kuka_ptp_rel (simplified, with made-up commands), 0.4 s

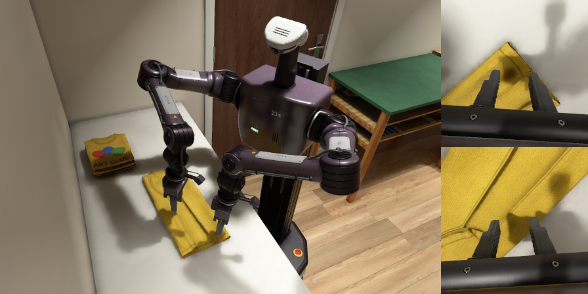R joints 111 34 -114 108 -72 10 48, 467 -129 879, 6 1 -100, 91 41 6, 39. L joints 108 24 -111 113 -69 3 111, 432 48 868, 13 -5 -99, 91 40 10, 39. Torso joints 652. Base. Camera 975 457 1753, -61 -48 -62, -64 77 3

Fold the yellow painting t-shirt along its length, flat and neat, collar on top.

L: PTP_REL {A1 -0.25, A2 -1.48, A3 0.17, A4 -1.35, A5 0.24, A6 0.18, A7 -1.61}
SET_base({forward -1.3, left -4.6, turn_left 1.81})
